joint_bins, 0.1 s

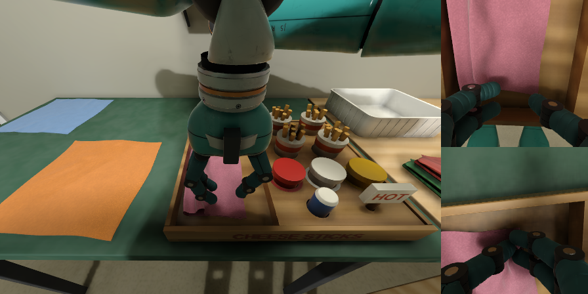R joints 74 14 -58 52 -119 88 -39, 543 -22 31, 1 -4 -100, -5 -100 3, 0, tips 0 -8 145, 12 3 146, -12 4 146. L joints 81 29 -81 108 -105 83 5, 334 -9 68, 0 1 -100, -1 -100 -1, 28, tips 0 23 145, 12 -22 146, -12 -22 146. Torso joints 487. Base. Head 0 40. Camera 193 0 273, 76 0 -64, 0 -100 0

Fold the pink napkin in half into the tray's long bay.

128 128 128 128 128 128 128 43 128 124 128 128 132 128 128 132 128 128 128 128 128 128 128 128 57 128 128 128 128 128 128 128 128 128 128 128 128 128 128 128
